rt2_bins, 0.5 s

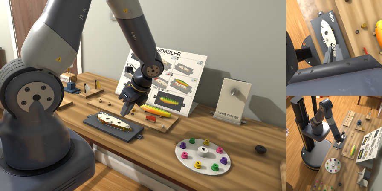R 380 6 77, -1 42 -91, 100 3 0, 11. Base. Camera -111 -426 421, 75 54 -38, 61 -79 9

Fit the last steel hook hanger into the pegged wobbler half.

0 124 120 111 130 129 146 234 128 128 128
